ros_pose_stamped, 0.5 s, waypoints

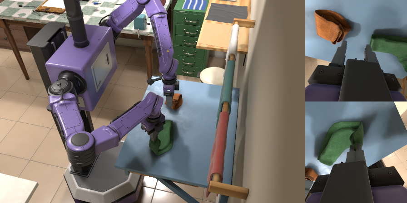R 412 -180 855, 0 0 -100, -55 -84 0, 4. L 433 48 872, 4 1 -100, 16 -99 0, 47. Base. Camera 648 -963 1865, -21 69 -70, 97 26 -3
right_pose: {position: {x: 0.4121, y: -0.1802, z: 0.8549}, orientation: {x: 0.959, y: -0.284, z: 0.000, w: 0.002}}
right_gripper: {position: 0.0045}
left_pose: {position: {x: 0.4329, y: 0.0478, z: 0.8724}, orientation: {x: -0.997, y: -0.078, z: -0.018, w: 0.001}}
left_gripper: {position: 0.0468}
base: {forward: 0.0000, left: 0.0000, turn_left: 0.000}

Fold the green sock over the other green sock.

right_pose: {position: {x: 0.4288, y: -0.1511, z: 0.8329}, orientation: {x: 0.978, y: -0.211, z: 0.002, w: -0.002}}
right_gripper: {position: 0.0017}
left_pose: {position: {x: 0.4333, y: 0.0478, z: 0.8724}, orientation: {x: -0.997, y: -0.077, z: -0.018, w: 0.002}}
